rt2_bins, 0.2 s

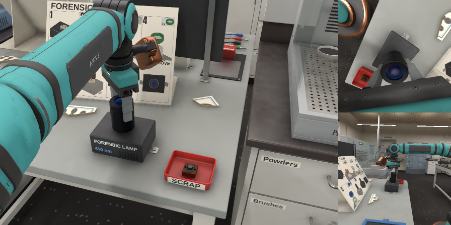R 599 281 115, 0 0 -100, 37 93 0, 57. Camera 156 -203 561, 65 50 -57, 62 -79 2

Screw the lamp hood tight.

0 128 128 128 128 128 44 147
